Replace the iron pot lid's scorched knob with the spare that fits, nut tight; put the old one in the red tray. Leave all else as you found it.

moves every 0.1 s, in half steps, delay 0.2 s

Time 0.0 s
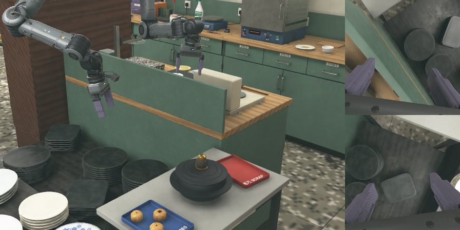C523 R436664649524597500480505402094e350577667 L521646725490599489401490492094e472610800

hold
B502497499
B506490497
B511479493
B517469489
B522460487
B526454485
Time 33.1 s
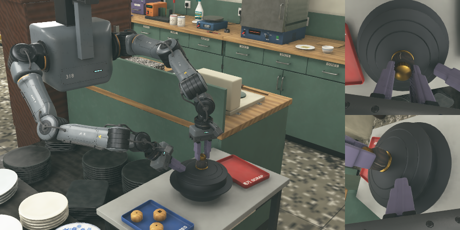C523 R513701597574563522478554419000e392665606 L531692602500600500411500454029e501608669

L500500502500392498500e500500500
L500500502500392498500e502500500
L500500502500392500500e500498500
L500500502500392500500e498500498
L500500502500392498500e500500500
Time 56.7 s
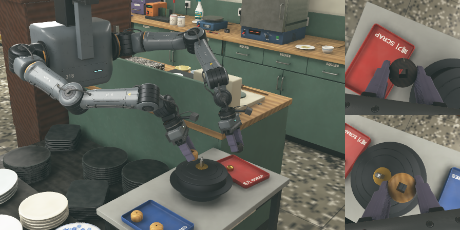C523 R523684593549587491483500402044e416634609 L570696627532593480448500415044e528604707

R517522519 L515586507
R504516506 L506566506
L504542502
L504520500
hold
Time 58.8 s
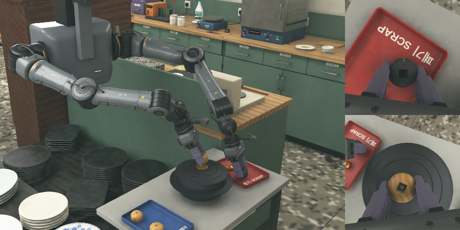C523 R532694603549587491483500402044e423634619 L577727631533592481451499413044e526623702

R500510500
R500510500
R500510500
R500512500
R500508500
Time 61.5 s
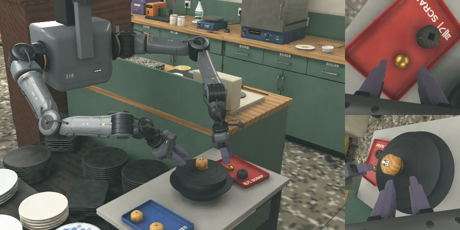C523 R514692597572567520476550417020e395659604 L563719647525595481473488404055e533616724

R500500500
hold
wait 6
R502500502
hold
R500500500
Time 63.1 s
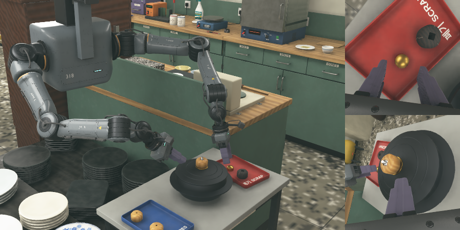C523 R514692597574564521476554419000e393662604 L563719647524595481473488404055e533616724

R498540498 L506514496515500519500
R498532498 L508516497518500521500
R498520500 L508516495516500521500
R498512500 L506518496513500517500
R498516500 L504522498509500511500
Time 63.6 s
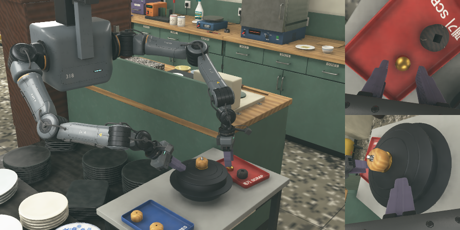C523 R513701597573564522477554419000e393664605 L565723647509599493474496404050e530619711

L502524500504500506500
L500522502
L500514502
hold
hold
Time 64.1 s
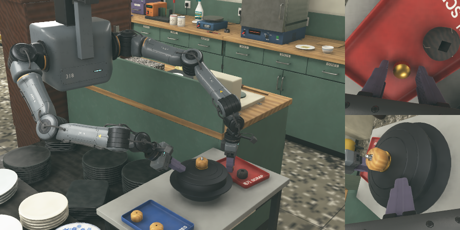C523 R513701597574563523478555419000e392664605 L565729646500600500474500403050e524625699

L500500500500500500474
hold
hold
hold
L500500502
hold
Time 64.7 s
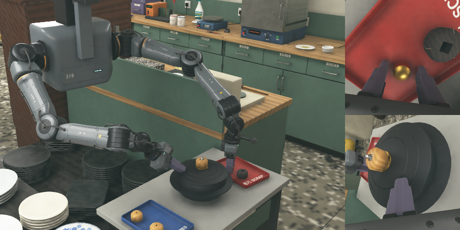C523 R513701597574563523478555419000e392664605 L566729646500600500474500403050e524626698

hold
hold
L500500500500500500495
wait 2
L498482500500498500500
L496460498500494498500
L495436492498476496500
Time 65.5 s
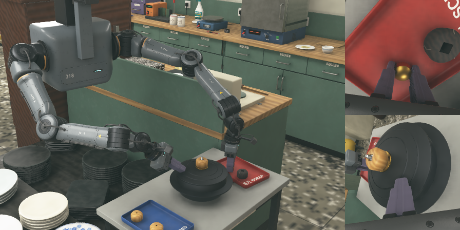C523 R513701597574563523478555419000e392664605 L566729646500600500474500403028e524626698

L489422485494458494500
L484416479489444491500
L482418475487434491500
L482420473485430493500
L480422471484430495500e506470522
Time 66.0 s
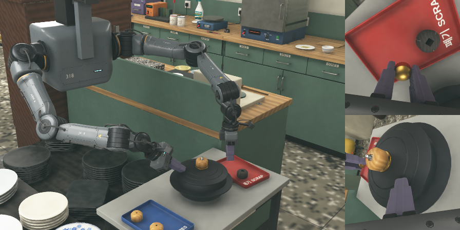C523 R513701597574563523478555419000e392664605 L564712643506600496503495400028e529616707

L478430468484428497500e503476510
L475442466484428501500e498486494
L469460464488432505500e493484480
L467470462490434507500e485468463
L465482458493434511500e478464451
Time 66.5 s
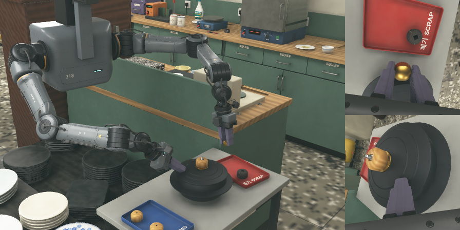C523 R513701597574563523478555419000e392664605 L558692634515598488564481426028e530610712

L463492457495434512500e474472446
L461500457497434514500e467476438
L461502455497434514500e465486436
L461502455499434512500e463498439
L459504457501436512500e462504441
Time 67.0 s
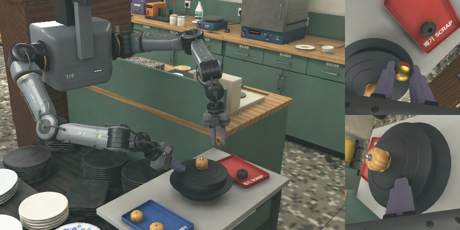C523 R513701597574563523478555419000e392664605 L548688622512599491597486479028e524602698

L459504457501436512500e455502437
L459502455503434510500e449508436
L461502455503436508500e443514434
L463504461503442508500e439510440
L472502470502456506500e448510454
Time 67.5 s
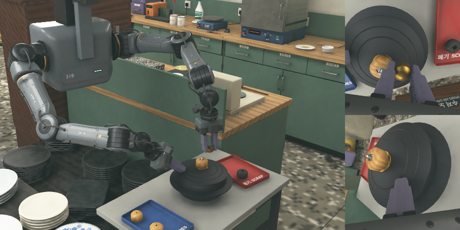C523 R513701597574563523478555419000e392664605 L537688610504600497591497541028e512603681

L482500479502470504500e463510467
L491500491500484502500e481506485
hold
hold
hold
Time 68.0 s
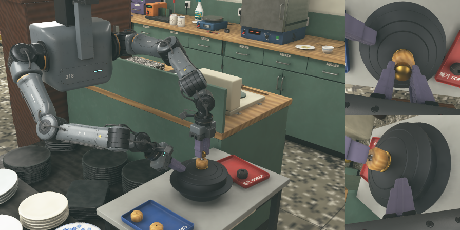C523 R513701597574563523478555419000e392664605 L530689602500600500571500571028e501606669

L502506502500504500500
L504510504502510500500
L502508502502524500500
L500506500500542500500
L498506502500560500500
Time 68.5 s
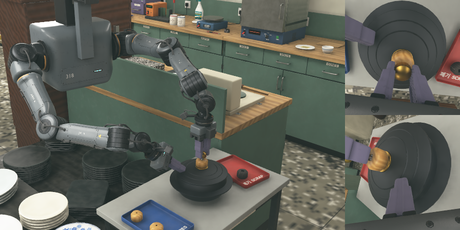C523 R513701597574563523478555419000e392664605 L531690602500600500573500568028e501606669

L500506502500576500500
L502504502500588500500
L502502502500594500500
L502502502502592500500e498498498
L502504502502580500500
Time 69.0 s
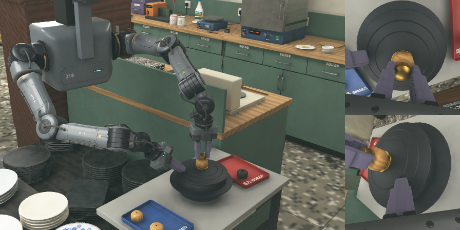C523 R513701597574563523478555419000e392664605 L531691602500600500599500513029e501604670

L500504502500548500500e500508500
L500502502500516500500
hold
hold
L502502502500514500490
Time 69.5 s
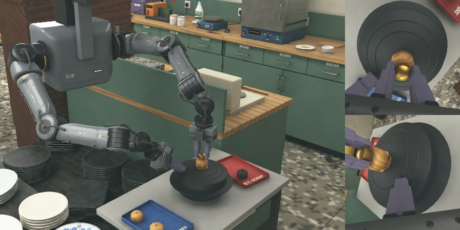C523 R513701597574563523478555419000e392664605 L531691602500600500591500458028e501604670

L502502502500532500500
L502502502500552500500e498500500
L500504502500568500500
L500504502500584500500e498504500
L500504502502598502500e498510494
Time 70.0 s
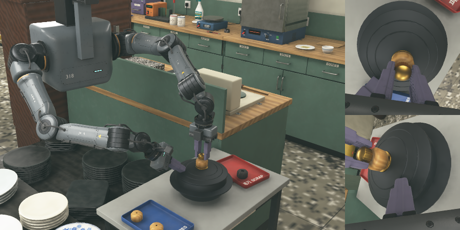C523 R513701597574563523478555419000e392664605 L531691602500600500578500438028e501603670

L500504502502602502500e498502496
L500504502502602500500e500502498
L500504502502604500500e500504498
L500504502502604502500e498504496
L500504502502604502500e498504496
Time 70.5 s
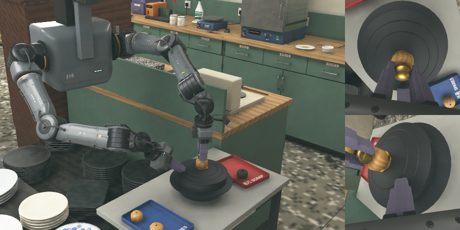C523 R513701597574563523478555419000e392664605 L531691602500600500501500400028e501603670

L500504502502604500500e500502498
L500504502500604500500e500504500
L500504502502604500500e498506496
L500504502502602500500e498506496
L500504502500602500500
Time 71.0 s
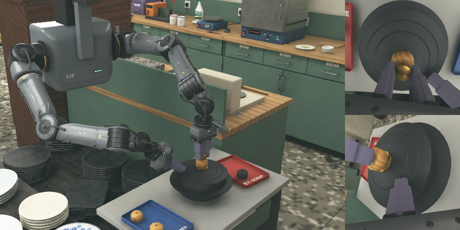C523 R513701597574563523478555419000e392664605 L531691602500600500417500444028e501603670

L500504502500604500500e502500502
L500504502502604500500e498508496
L500504502502602500500e496506496
L500504502500604502500e500502500
L500504502500604502500
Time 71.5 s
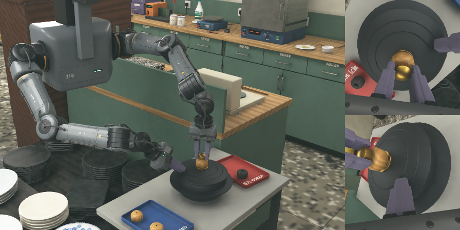C523 R513701597574563523478555419000e392664605 L531691602500600500407500538028e501603670

L500504502502598500511
L500504502502566500500
L500504502500522502500
L500504502500464500500
L498500500500416500500
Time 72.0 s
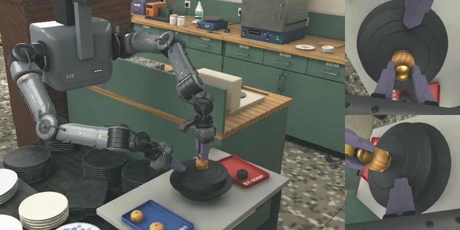C523 R513701597574563523478555419000e392664605 L531692602500600500469500595029e501600671

L498500500500396500500
L498500502500392500500
L498502502500392500500
L500502502502392500500
L500502502502392500500e491514491
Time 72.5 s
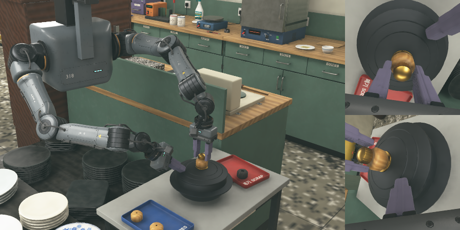C523 R513701597574563523478555419000e392664605 L531692602500600500414500552039e501605670

L498502500500394498500
L500500500500392498500e502500500
L498500500500392500500e502496500
L498500500500392500500e500492502
L500500502500392498500
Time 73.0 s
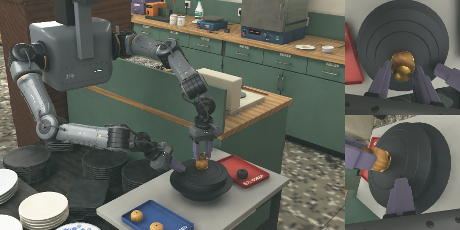C523 R513701597574563523478555419000e392664605 L531692602500600500412500453039e500608669

L500500502500392498500e502506500
L500502502500392500500e500502500
L500502500500392500500e500498498
L498500500500392500500e498498500
L498500500500392498500e500500500
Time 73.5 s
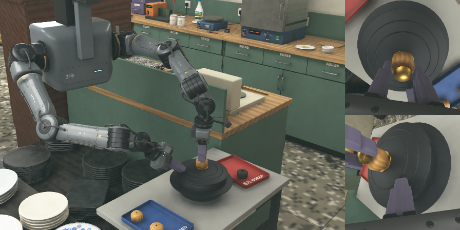C523 R513701597574563523478555419000e392664605 L531692603500600500495500400039e501608669

L500502502500392498500e500502502
L498502502500392500500e498498502
L500500502500392500500e498500500
L500500500500392500500e498500498
L498500500500392500500e502498498
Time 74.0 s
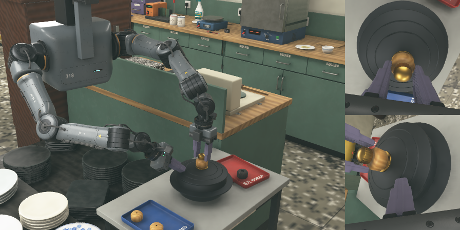C523 R513701597574563523478555419000e392664605 L531692603500600500583500444039e501608669

L498500500500392498500e500498500
L500502502500392498500e500500502
L500502502500392500500e502504498
L500502502500392500500e500502498
L498500500500392500500
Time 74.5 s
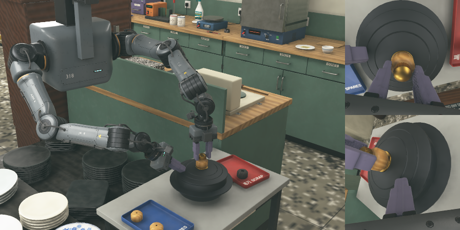C523 R513701597574563523478555419000e392664605 L531692602500600501590499543039e500608669

L498500500500398500461
L498502502500432500500
L500502502500470500500
L502500502500490500500
hold
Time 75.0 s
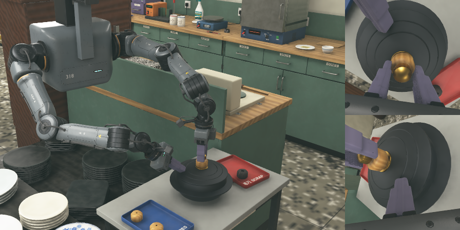C523 R513701597574563523478555419000e392664605 L530692602500600501522500597039e499611667

hold
hold
hold
L498502502500546500500
L498502502500592500500
L498502502500606500500
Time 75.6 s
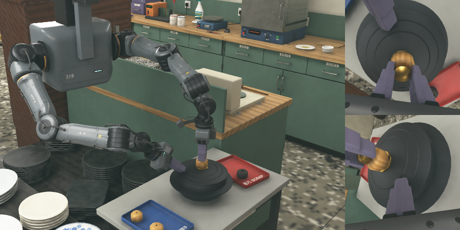C523 R513701597574563523478555419000e392664605 L531692602500600500518500598029e499611667

L498502502500608500500e507474510
L498502502500608500500
L498502502500608502500
L498502502502608502500
L498502502502608500500e498492500
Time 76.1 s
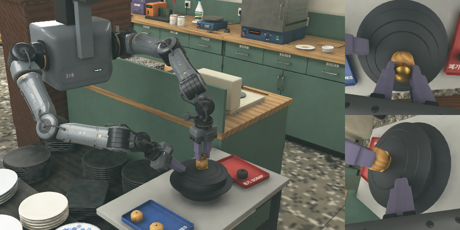C523 R513701597574563523478555419000e392664605 L531692602500600500591500542029e501605670

L500502502500608500500e500502502
L500502502500608502500e500502500
L500502502502608502500e500502496
L500502502502608500500e500502498
L500502502500608502500e500502500
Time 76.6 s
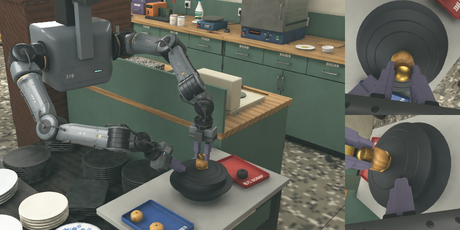C523 R513701597574563523478555419000e392664605 L531692602500600500583500444029e501603670

L500502502502608502500e500506496
L500502502502608500500e498506496
L500502502502608500500e498506496
L500502502502608500500e500500498
L500502502502608500500e496500496
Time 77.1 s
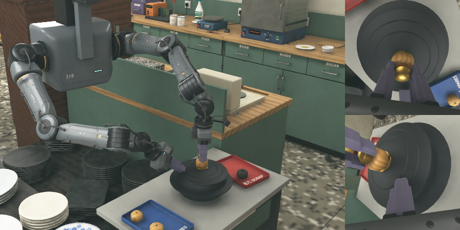C523 R513701597574563523478555419000e392664605 L531692602500600500494500400029e501604670

L500502502502610500500e498506496
L500502502502608500500
L500502502502608500500e498498498
L500502502500608500500e498504500
L500502502500608500500e498504500
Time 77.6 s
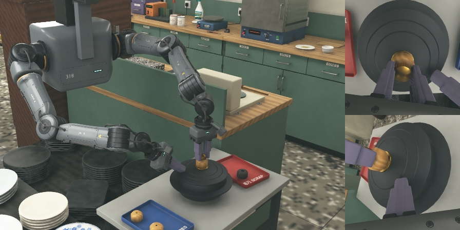C523 R513701597574563523478555419000e392664605 L531692602500600500411500454029e501603670

L500502502502608500500e500500498
L500502502502608502500e498500496
L498502502502608502500e498504496
L500502502500608500500
L500502502500602502510
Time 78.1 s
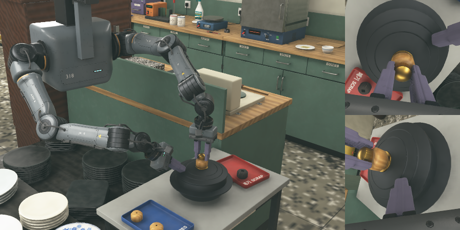C523 R513701597574563523478555419000e392664605 L531692602500600500415500552029e501603670

L500502502502570502500
L500502502502524500500
L498502502500464500500
L496500500500416500500
L500500500500396498500
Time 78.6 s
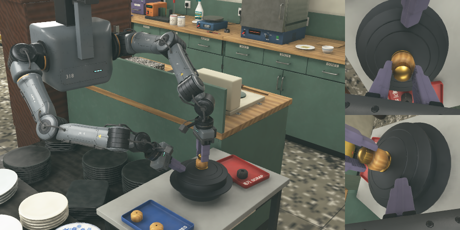C523 R513701597574563523478555419000e392664605 L531693602500600501470499595039e501601670

L498500500500392498500
L500500502500392500500
L500502502500392500500
L498502502500392500500e496514498
L498500502500394500500e498502500
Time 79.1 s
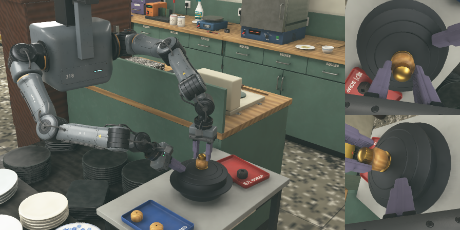C523 R513701597574563523478555419000e392664605 L531692602500600500406500533039e501607669

L500498500500394498500e496498500
L500500500500392498500e498502500
L498502500500392500500e500498500
L500500502500392500500e500494502
L498500502500392500500e500502502
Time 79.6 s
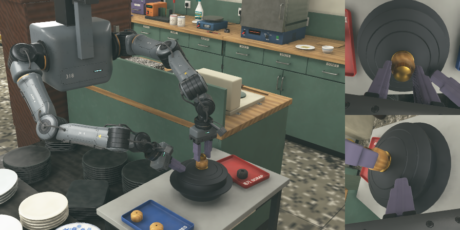C523 R513701597574563523478555419000e392664605 L531692602500600500423500436039e500609669

L500500500500392498500e500502498
L500502500500392498500e498498500
L498500500500392500500e502498498
L500500502500392500500e500500500
L500500502500392500500e500502500
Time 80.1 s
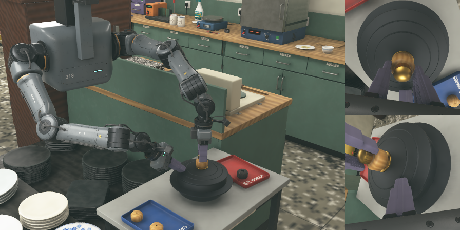C523 R513701597574563523478555419000e392664605 L531692602500600500515500401039e500608669

L498500502500392500500e500498502
L500500502500392500500e500496502
L500500500500392498500e498500500
L498500500500392498500e498504500
L498502502500392500500e500502500
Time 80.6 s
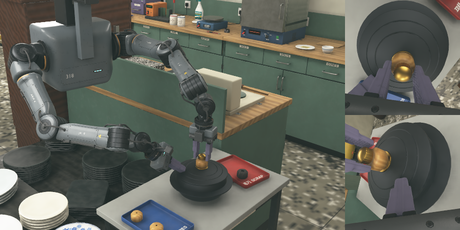C523 R513701597574563523478555419000e392664605 L531692602500600500593501462039e501608669

L500502502500392500500e502500498
L500500500500392500500e500498498
L498500500500392500500e498502498
L500500502500392498500
L500500502500398498461
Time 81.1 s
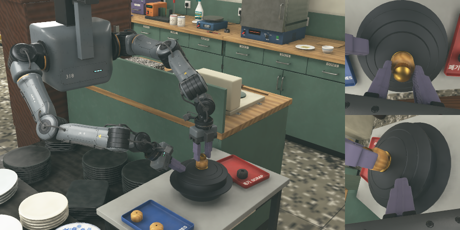C523 R513701597574563523478555419000e392664605 L531692602500600500580500560039e500608669

L498502502500432500500
L498502500500468500500
hold
L500500502
hold
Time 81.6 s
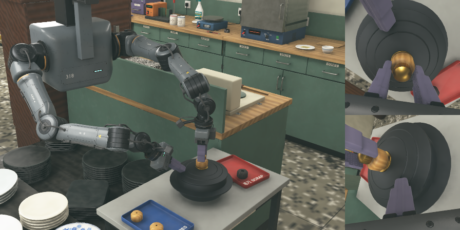C523 R513701597574563523478555419000e392664605 L531692602500600500519500598035e499611668

hold
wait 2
L500500502500546500500e507490508
L500500502500592502500
L500500502500606502500e505474510
L500500500500608500500
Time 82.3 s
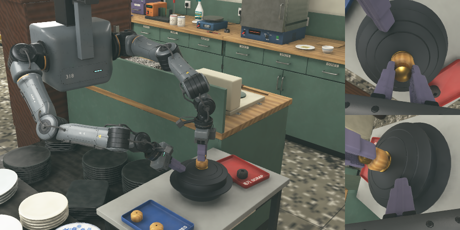C523 R513701597574563523478555419000e392664605 L531692602500600500532500595028e500611668

L500500500500608500500
L500500500500608502500
L500500500500608502500e498492500
L500500500500608502500e502498500
L500500500500608502500e502500500
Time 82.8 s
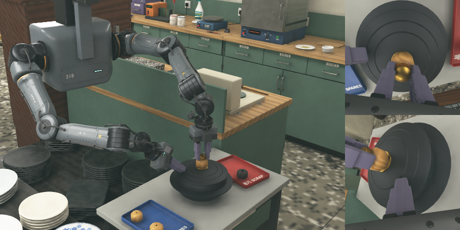C523 R513701597574563523478555419000e392664605 L531692602500600500597500522028e501604670

L498500500500608502500e496502498
L498500500502608502500e498498496
L498500500502608502500e498498496
L498500502502608502500e496502496
L498500502502608502500e498506496
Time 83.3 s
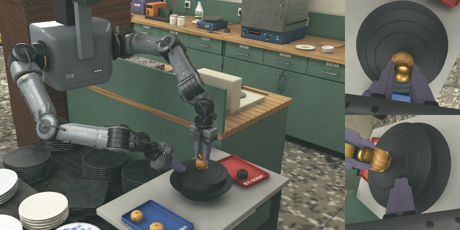C523 R513701597574563523478555419000e392664605 L531692602500600500569500428028e501603670

L498500502502608502500e498504496
L498500502502608500500e498500498
L498500502502608500500e498500498
L498500502502608502500e498502496
L498500502502610500500e494498496
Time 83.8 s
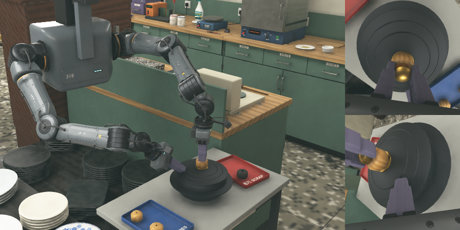C523 R513701597574563523478555419000e392664605 L531692602500600500474500403028e502604670

L498500502502608500500e500500498
L498500502502608500500e500502498
L498500504502608500500e496500498
L498500504502608500500e496500498
L498500504502608502500e500502498
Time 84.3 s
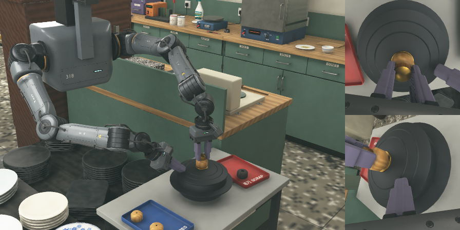C523 R513701597574563523478555419000e392664605 L531692602500600500404500473028e501604670

L500500504502608502500e500500498
L500500502502610502500e502498498
L500500502502608502500
L500500502502602502511
L500500502502568500500
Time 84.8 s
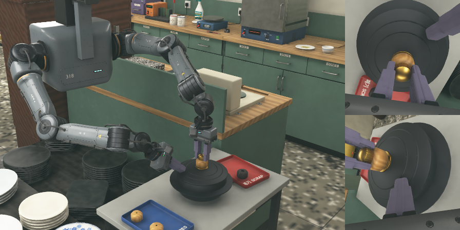C523 R513701597574563523478555419000e392664605 L531693602500600500428500569028e501603670

hold
L500500502500466500500
L498502502500416500500
L498502502502394500500
L498500502500392500500
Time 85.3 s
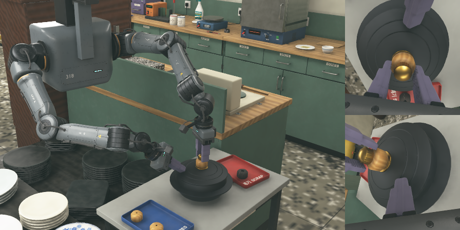C523 R513701597574563523478555419000e392664605 L531692602500600500459500591039e501601671

L498502502500392500500
L500502502500392500500
L498500500500392500500e496510496
L500500502500394498500
L500500502500394498500e498504500
